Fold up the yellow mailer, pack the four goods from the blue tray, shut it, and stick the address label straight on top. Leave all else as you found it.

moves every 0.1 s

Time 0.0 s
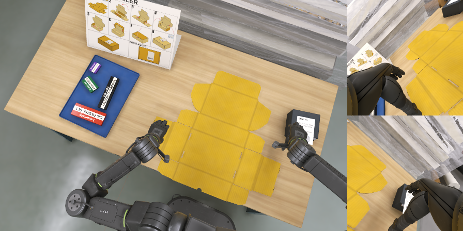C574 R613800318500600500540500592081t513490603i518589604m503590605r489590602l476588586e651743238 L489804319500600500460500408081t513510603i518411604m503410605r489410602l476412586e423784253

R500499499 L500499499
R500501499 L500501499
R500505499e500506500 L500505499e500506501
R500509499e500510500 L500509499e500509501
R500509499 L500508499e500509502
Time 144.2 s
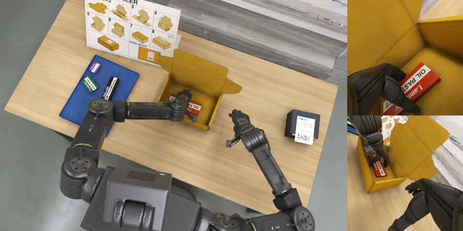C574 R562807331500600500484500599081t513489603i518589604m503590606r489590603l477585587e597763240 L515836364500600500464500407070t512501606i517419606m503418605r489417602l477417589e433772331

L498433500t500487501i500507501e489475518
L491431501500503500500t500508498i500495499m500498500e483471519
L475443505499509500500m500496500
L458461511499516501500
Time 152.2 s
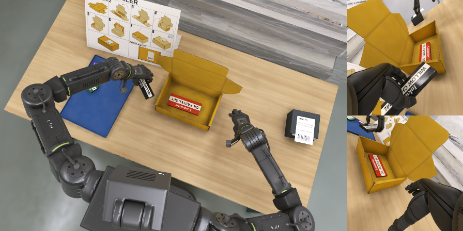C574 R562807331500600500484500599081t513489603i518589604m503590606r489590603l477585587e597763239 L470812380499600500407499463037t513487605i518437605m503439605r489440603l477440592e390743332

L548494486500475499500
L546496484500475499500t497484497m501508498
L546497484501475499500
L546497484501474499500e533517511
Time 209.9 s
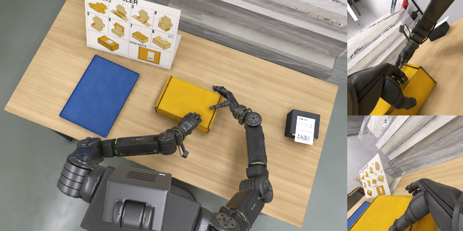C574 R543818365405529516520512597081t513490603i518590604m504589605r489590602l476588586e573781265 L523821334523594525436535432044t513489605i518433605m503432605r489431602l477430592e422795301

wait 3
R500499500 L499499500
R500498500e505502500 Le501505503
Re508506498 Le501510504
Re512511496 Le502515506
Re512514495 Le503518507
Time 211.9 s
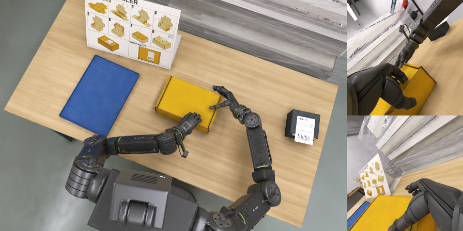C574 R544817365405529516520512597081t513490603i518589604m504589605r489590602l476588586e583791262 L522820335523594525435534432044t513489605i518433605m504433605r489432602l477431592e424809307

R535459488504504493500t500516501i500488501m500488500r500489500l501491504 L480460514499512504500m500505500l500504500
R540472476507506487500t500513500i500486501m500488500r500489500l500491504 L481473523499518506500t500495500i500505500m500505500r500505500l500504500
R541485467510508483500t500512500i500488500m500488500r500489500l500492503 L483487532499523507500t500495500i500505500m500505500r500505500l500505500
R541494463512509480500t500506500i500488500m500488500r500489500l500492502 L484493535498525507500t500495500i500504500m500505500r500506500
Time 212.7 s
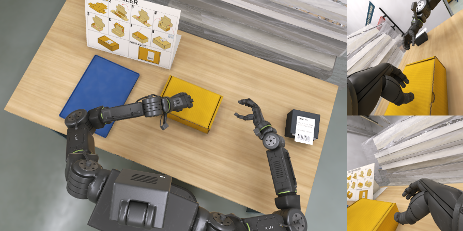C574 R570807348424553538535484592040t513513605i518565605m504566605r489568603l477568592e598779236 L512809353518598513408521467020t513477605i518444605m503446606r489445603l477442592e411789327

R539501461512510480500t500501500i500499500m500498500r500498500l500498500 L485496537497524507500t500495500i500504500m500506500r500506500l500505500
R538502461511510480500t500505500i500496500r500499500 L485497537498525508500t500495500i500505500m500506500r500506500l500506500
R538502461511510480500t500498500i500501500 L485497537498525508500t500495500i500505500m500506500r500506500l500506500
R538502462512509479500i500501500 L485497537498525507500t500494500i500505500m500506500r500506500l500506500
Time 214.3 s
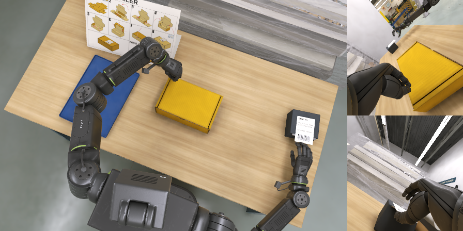C574 R628817309508552585517415550037t513514604i518564605m504565605r489565603l477566592e564809215 L500807383500600500406500535000t513463603i518454606m503459605r489458602l477457592e425767344

R531515490509507486500
hold
hold
hold
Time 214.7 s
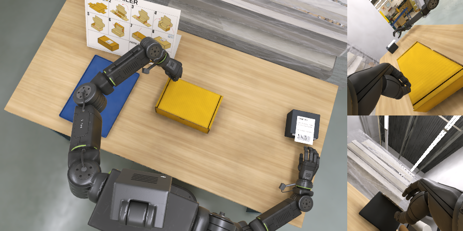C574 R636821307519543588509410543037t513514604i518564605m504565605r489565603l477566592e564811224 L500807383500600500406500535000t513463603i518454606m503459605r489458602l477457592e425767344

Lt500497500i499503499
hold
hold
Li500503499
R499499500
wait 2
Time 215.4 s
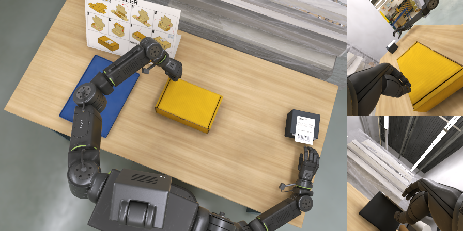C574 R636821307519544588509410543037t513514604i518564605m504565605r489565603l477566592e564811224 L500807383500600500406500535000t513462604i518454606m503459605r489458602l477457592e425767344

hold
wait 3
R501500512r500497500l500497500
R503501525t500507500i500496500m500498500
R505502535t500502500i500498500l500498500
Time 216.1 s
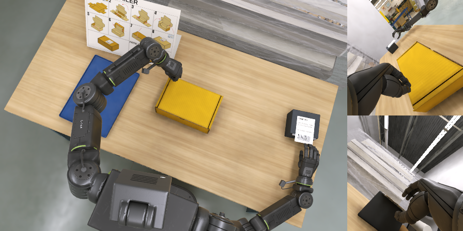C574 R637821311519543588509410542033t513517604i518562605m504564605r489563603l477564592e565811227 L500807383500600500406500535000t513462604i518454606m503459605r489458602l477457592e425767344

R505502537t500506500i500497500
R503501527t501515497i500492499m500495499e510495521
Rt500499500i500499500m500499500
Ri500502500
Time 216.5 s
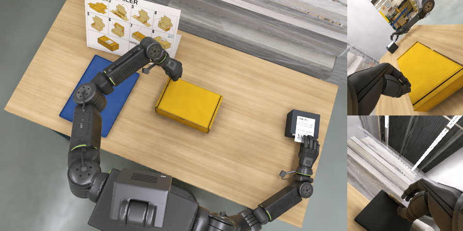C574 R638822320519543588509410542023t513524603i518558605m504561605r489562603l477564592e568809235 L500807383500600500406500535000t513462604i518454606m503459605r489458602l477457592e425767344

R499499500
hold
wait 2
Rt500502500i500498500m500498500r500497500l500498500
Rt500504500i500496500m500495500r500494500l500495500
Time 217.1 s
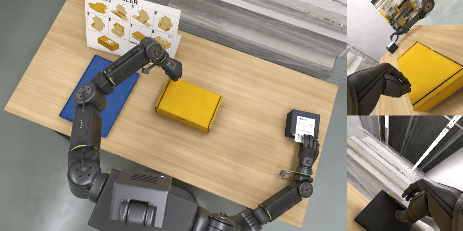C574 R638822320519544588509410543031t513518604i518561605m504561605r489562603l477564592e568809235 L500807383500600500406500535000t513462604i518454606m503459605r489458602l477457592e425767344

Rt500504500i500496500
Rt500504500i500496500m500495500r500494500l500495500
Rt500503500i500496500m500495500r500494500l500495500
Rt500503500i500496500m500495500r500494500l500495500
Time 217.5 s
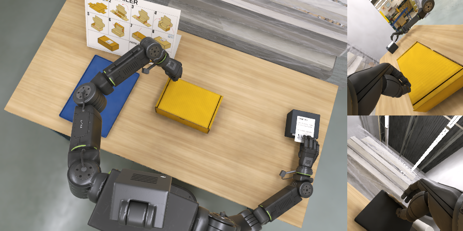C574 R638822320519544588509410543021t513522604i518556605m504555605r489554603l477557592e568809235 L500807383500600500406500535000t513462604i518454606m503459605r489458602l477457592e425767344

Rt500503500i500496500m500495500r500494499l500495500
Rt500503500i500496500m500495500r500494499l500495500
Rt500504500i500496500m500495500r500494500l500495500
Rt500504500i500495500m500495500r500495500l500495500
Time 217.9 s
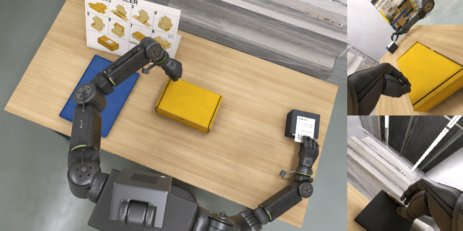C574 R638822320519544588509410543012t513526604i518551605m504549605r489547602l477551592e568809235 L500807383500600500406500535000t513462604i518454606m503459605r489458602l477457592e425767344

Rt500504500i500495500m500495500r500496500l500495500
Rt500504500i500495500m500495500r500497500l500495500
Rt500504500i500495500m500496500l500496500
Rt499504500i500495500m500500499
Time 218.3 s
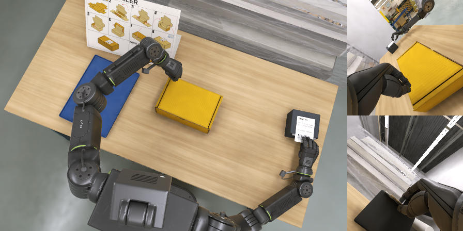C574 R638822320519543588509410542002t513530604i518546605m504544606r489543603l477545592e568809234 L500807383500600500406500535000t513462604i518454606m503459605r489458602l477457592e425767344

R499499499t500505500m500500499
R499495496t500505498i500497498m500497498r500498499l500495500
R498489492t501511496i499494497m500494498r501497499
R497483487t502516492i499491495m500493497r501496498
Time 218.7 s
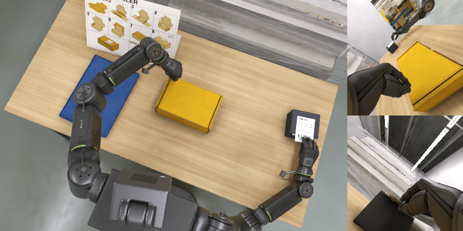C574 R638821319519544588509410543000t513533604i518543605m503543605r489543603l477541592e568809233 L500807383500600500406500535000t513462604i518454606m503459605r489458602l477457592e425767344

R496478483t502515494
R495475480t502515494i499491496m501495498
R495472479r500499500
R495467478t501513495
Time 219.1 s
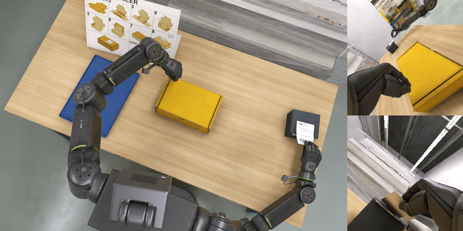C574 R637814314519544588509410543000t513535603i517543605m504542605r490539601l477539592e567810226 L500807383500600500406500535000t513462604i518454606m503459605r489458602l477457592e425767344

R492463477
R481463483e495496466
R468466491500501500500
R452475505501502500500
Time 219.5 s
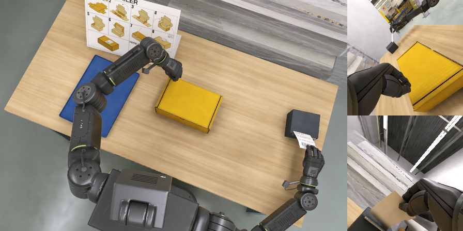C574 R633803308519544588510410543000t513535603i517543605m504542605r490540602l477539592e565809215 L500807383500600500406500535000t513462604i518454606m503459605r489458602l477457592e425767344

R440485517501503500500
R432493525e472507486
R429496529501503500500
R429497529
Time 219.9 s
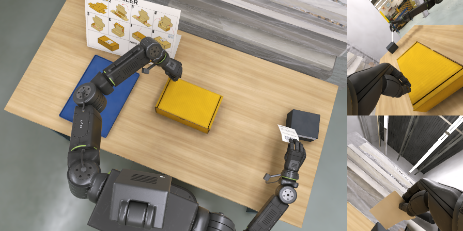C574 R613799315522544587511410543000t513535603i517543605m504542605r490540602l477539592e557810209 L500807383500600500406500535000t513462604i518454606m503459605r489458602l477457592e425767344

R429497530500503500500
R429496530501502500500
R429497530501502500500e531485495
R429497529501502500500e530490507
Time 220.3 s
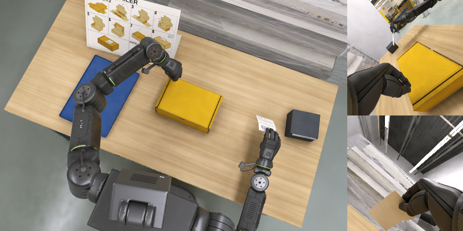C574 R590798325525543586513410542000t513535603i517543605m504542605r490540602l477539592e559808206 L500807383500600500406500535000t513462604i518454606m503459605r489458602l477457592e425767344

R429499528500503500500e518500520
R429499528499503500500e499511530
R429499529499503500500e483519536
R429498530e470522540
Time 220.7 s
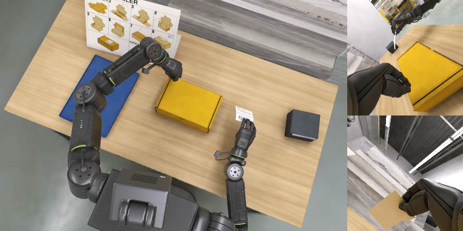C574 R568798334529543585514410541000t513535603i517543605m504542605r490540602l477539592e561810213 L500807383500600500406500535000t513462604i518454606m503459605r489458602l477457592e425767344

R429498530500502500500
R429498530500502500500
R429497530500502500500e457515544
R429497530500502500500e469509548
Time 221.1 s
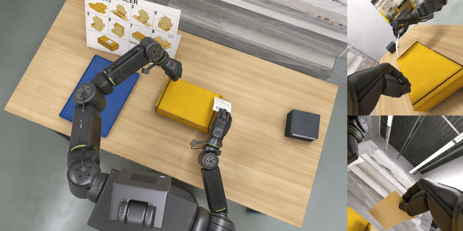C574 R546798344531544584516410541000t513535603i517543605m504542605r490540602l477539592e547817226 L500807383500600500406500535000t513462604i518454606m503459605r489458602l477457592e425767344

R429497530500502500500e480503554
R430498530500503500500e481500556
R433498528e472498551
R450498520
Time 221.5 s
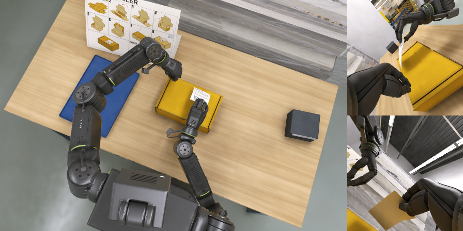C574 R523797354534544583517410540000t513535603i517543605m504542605r490540602l477539592e539818243 L500807383500600500406500535000t513462604i518454606m503459605r489458602l477457592e425767344

R470497511500500500500
hold
R497499500500500500500
hold
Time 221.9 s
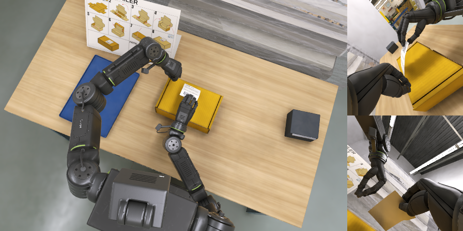C574 R516797357535544583517410540000t513535603i517543605m504542605r490540602l477539592e534817248 L499807383500600500406500535000t513462604i518454606m503459605r489458602l477457592e425767344

hold
Li500502499
hold
R501499498
R503500498 Li500503499
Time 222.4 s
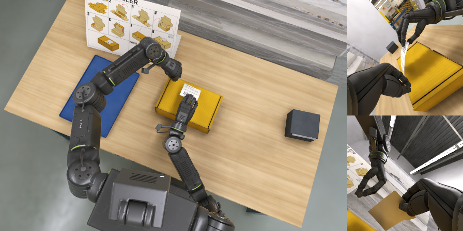C574 R516797358535544583517410540000t513535603i517543605m504542605r490540602l477539592e534817248 L499807383500600500406500535000t513462604i518454605m503459605r489458602l477457592e425767344

hold
hold
R501500498
hold
hold
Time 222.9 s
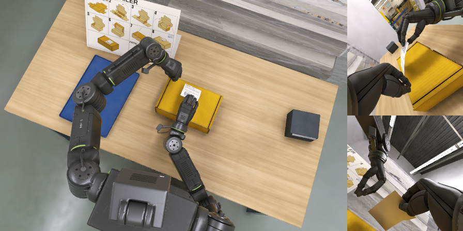C574 R516797357535544583517410540000t513535603i517543605m504542605r490540602l477539592e535817248 L499807383500600500406500535000t513462604i518454605m503459605r489458602l477457592e425767344

Rr500504500l499503500
hold
Rl497506502
Rr501504500l497506502
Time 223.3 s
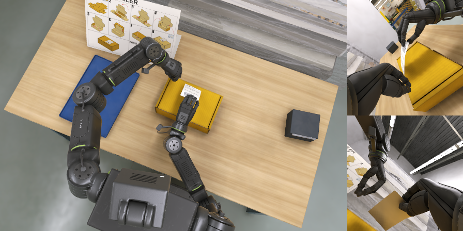C574 R516797357535544583517410540000t513535603i517543605m504542605r490543602l475544593e535817248 L499807383500600500406500535000t513462604i518454605m503459605r489458602l477457592e425767344

Rr501504500l498506502
Rl498507501
Rr500504500l498507501
Rl498507501
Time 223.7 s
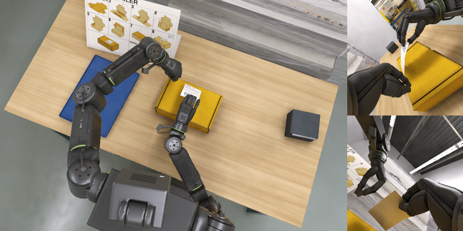C574 R516797357535544583517410540000t513535603i517543605m504542605r491548601l473553595e535817248 L499807383500600500406500535000t513462604i518454605m503459605r489458602l477457592e425767344

hold
hold
R505502497499500497500
R509504494498500494500
R512506493497500492500
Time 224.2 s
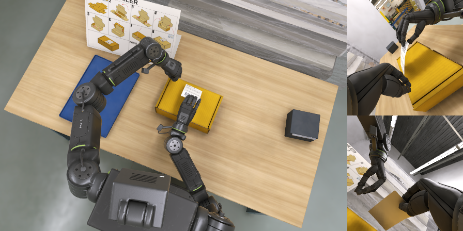C574 R517798357536543583515410541000t513535603i517543605m504542605r491550601l472556595e536817247 L499807383500600500406500535000t513462604i518454605m503459605r489458602l477457592e425767344

R512506492496500492500
R509505494497500494500
R505502496
hold
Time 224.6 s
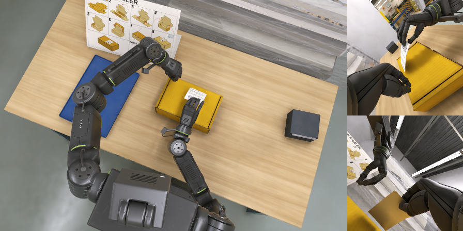C574 R521800355539544581508411544000t513535603i517543605m504542605r491550601l472556595e539818245 L500807383500600500406500535000t513462604i518454605m503459605r489458602l477457592e425767344

hold
hold
R500505499500499499500
R500510498
R499514496
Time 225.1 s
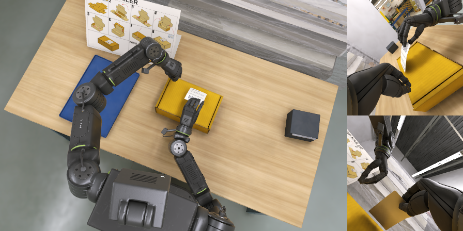C574 R521801355539543581507411544000t513535603i517543605m504542605r491550601l472556595e540818244 L499807383500600500406500535000t513462604i518454605m503459605r489458602l477457592e425767344

R498516493
R497517491
R497518489
R497518489
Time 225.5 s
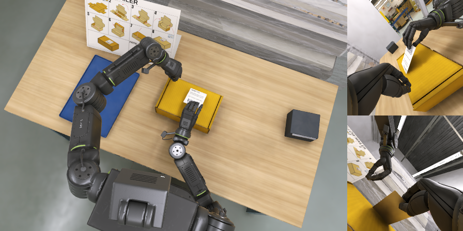C574 R520806353539543581507411544000t513535603i517543605m504542605r491550601l472556595e540818242 L499807383500600500406500535000t513462604i518454605m503459605r489458602l477457592e425767344

R497518489
R497518491
R497518492
R498513494
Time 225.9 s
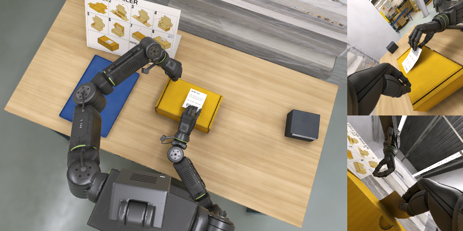C574 R519812350539543581507411544000t513535603i517543605m504542605r491550601l472556595e540818239 L499807383500600500406500535000t513462604i518454605m503459605r489458602l477457592e425767344

hold
hold
hold
hold
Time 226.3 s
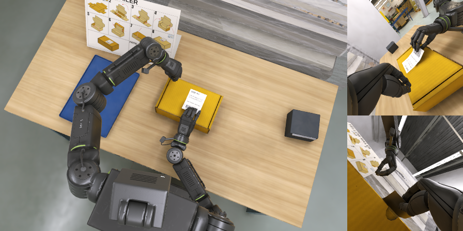C574 R518814349539543581507411544000t513535603i517543605m504542605r491550601l472556595e540818239 L500807383500600500406500535000t513462604i518454605m503459605r489458602l477457592e425767344

hold
hold
R500499499
R499499499
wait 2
L517502488e507494503
R500499499 L534505477e514490505
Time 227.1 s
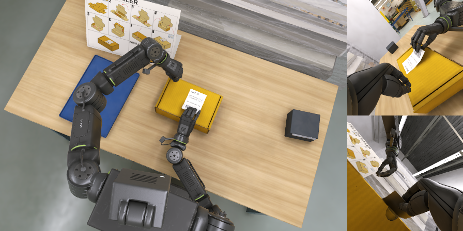C574 R518814349539543581507411544000t513535603i517543605m504542605r491550601l472556595e540818239 L502808382500600500406500535000t513462604i518454605m503459605r489458602l477457592e425766344

L549507469e522492504
L553509466e528498502
L552511467e531504499
L547513470e531507497
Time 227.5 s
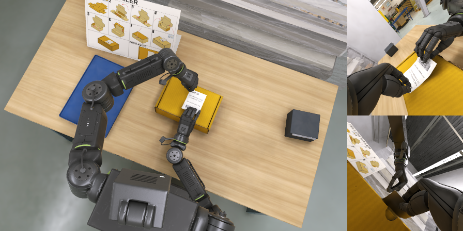C574 R518814349539543581507411544000t513535603i517543605m504542605r491550601l472556595e540818239 L518811372500600500406500535000t513462604i518454605m503459605r489458602l477457592e433765345

L534517477
L520520486
L509519493
L503516497
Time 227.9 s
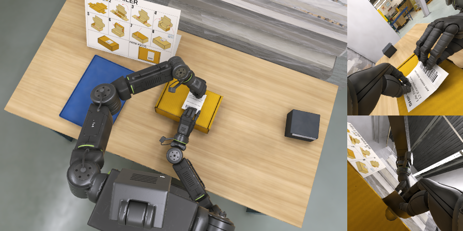C574 R518814349539543581507411544000t513535603i517543605m504542605r491550601l472556595e540818239 L525817367500600500406500535000t513462604i518454605m503459605r489458602l477457592e439768343

L501510498
Lt501493497i499505498m501501499
L500506499t502483492i499510496m501503498
Lt503475487i498514494m501506497
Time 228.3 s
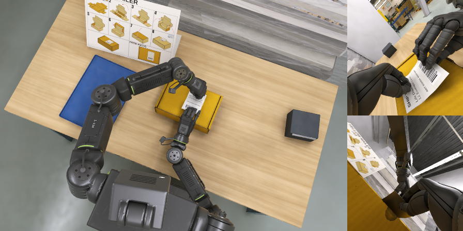C574 R518814349539543581507411544000t513535604i517543605m504542605r491550601l472556595e540818239 L526818367500600500406500535000t512461603i518456605m504460604r489458602l477457592e440769343

hold
Lt504478488
Rt500507498i500495498m500497499r500502500l500503500
Rt501500500i500499500m500499500r500501500l500501500
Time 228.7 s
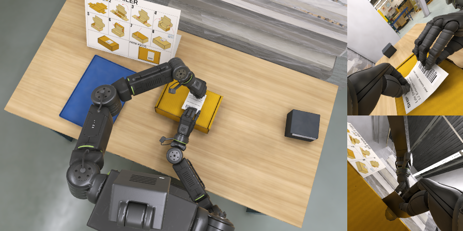C574 R518814349539543581507411544000t513534604i517543605m504542606r491550601l472557595e540818239 L525818367500600499406501535000t511460603i515456605m504460605r489458602l477457592e440769343

Rt500499500i500501500m500501500l501501500
Rt500499500i500502500m500502500r500501500l502501500
Rt500498500i500503500m500503500r500502500l502503500
Rt500497500i500504500m500504500r500503500l502503499 Lt504482490i502511495m500504497
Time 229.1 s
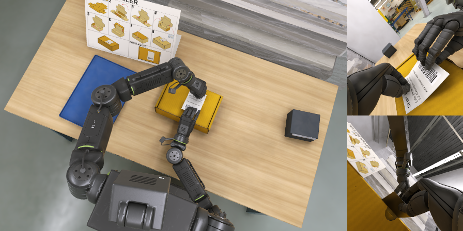C574 R518814349539543581507411544001t513532604i517546605m504545606r491552601l474559595e540818239 L525818367501600499406501535000t511460603i515456605m504460605r489458602l477457592e440769343

Rt500490500i500509500m500511500r500509500l503507498 Lt503491495i502506498m500501499
Rt499488500i500508500r499507501l502503498 Lt501500499i502501500m499499501
Rt499488500r499504501l502500498 Lt501502500i500499501m500499501
Rt498491500r499499500l501496498
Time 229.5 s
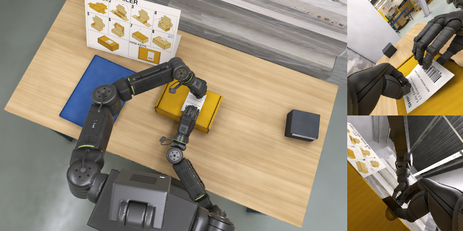C574 R518814349539543581507411544022t514520604i517554605m504555606r490559602l477560593e540818239 L526818367501600500406501535000t512463603i518457605m503460604r489458602l477457592e440769343

Ri500501501r500497500l500498498 Lt500500499i501499500m500498501
Rr500497500l499499499
Rt497499500i500501500l499499499
Rt497500500m499500500
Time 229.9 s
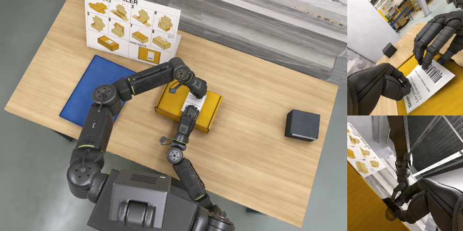C574 R518814349539543581507411544025t513517604i517555606m504555606r490556602l477558592e540818239 L526818367501600500406501535000t512463602i518456605m503460604r489458602l477457592e440769343

Rt497501500 Li500498501
Rt498502500
R498498495t499503500
R495495487 L498504498
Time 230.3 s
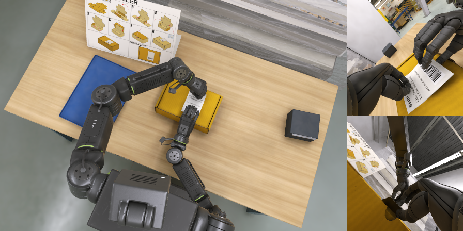C574 R518814349539543581507411544023t512520604i517555605m503555606r490556602l477557591e540818239 L526818367501600500406501535000t512463602i518456605m503460604r489458602l477457592e440769343

R489494477498500503500t499502500e496501484 L498504498500501501500
R483496468495501507500t500503500e490501476
R480503464492502511500t501503500
R479513465491503514500
